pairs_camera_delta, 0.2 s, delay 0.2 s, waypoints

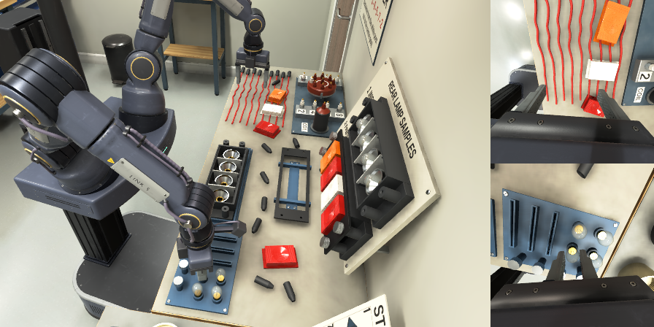R -102 245 805, -3 74 67, 20 66 -72, 25. L 25 -303 1294, -2 75 67, 96 19 -18, 92. Base. Camera 773, 2 -74 -67

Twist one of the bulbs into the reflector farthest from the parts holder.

R: position x=+0 y=+0 z=+0 rotation rx=-0.2 ry=+0.4 rz=-0.4 grip=-5 | L: position x=+0 y=-1 z=+0 | base forward=+0 left=+0 turn_left=+0.0
